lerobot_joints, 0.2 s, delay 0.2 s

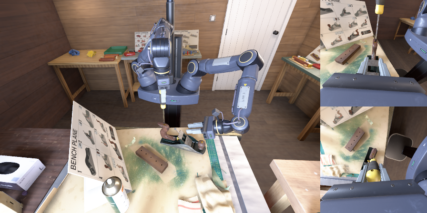R joints -68 61 -68 66 35 88 80, 479 60 294, 0 0 -100, -93 -36 0, 32. L joints 41 54 29 79 -160 -75 -123, 498 197 137, -10 -92 -37, -99 10 0, 30. Torso joints 589. Base. Camera 1038 204 670, -77 -22 -59, -24 97 -5
{"right_j1.pos": -68.1, "right_j2.pos": 60.8, "right_j3.pos": -68.3, "right_j4.pos": 66.0, "right_j5.pos": 34.8, "right_j6.pos": 88.1, "right_j7.pos": 80.0, "right_grip.pos": 29, "left_j1.pos": 41.5, "left_j2.pos": 54.4, "left_j3.pos": 28.9, "left_j4.pos": 78.8, "left_j5.pos": -160.5, "left_j6.pos": -75.1, "left_j7.pos": -122.6, "left_grip.pos": 27, "t1.pos": 589.2, "forward.pos": 0.0, "left.pos": 0.0, "turn_left.pos": 0.0}

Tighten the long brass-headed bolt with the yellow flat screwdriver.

{"right_j1.pos": -64.5, "right_j2.pos": 55.5, "right_j3.pos": -56.6, "right_j4.pos": 65.4, "right_j5.pos": 25.0, "right_j6.pos": 85.4, "right_j7.pos": 32.3, "right_grip.pos": 0, "left_j1.pos": 41.5, "left_j2.pos": 54.4, "left_j3.pos": 28.8, "left_j4.pos": 78.8, "left_j5.pos": -160.5, "left_j6.pos": -75.2, "left_j7.pos": -122.6, "left_grip.pos": 27, "t1.pos": 588.9, "forward.pos": 0.0, "left.pos": 0.0, "turn_left.pos": 0.0}
